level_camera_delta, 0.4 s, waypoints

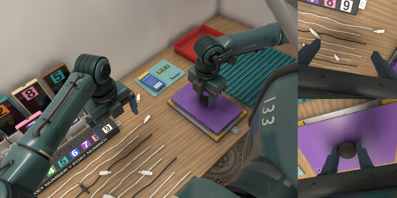R 90 609 485, -1 100 1, 64 1 -77, 36. L -175 526 369, 0 100 0, 77 0 64, 110. Base. Camera 655, -12 76 64, 99 16 0

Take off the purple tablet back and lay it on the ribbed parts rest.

R622490602499500500465 L500500500 B500500500
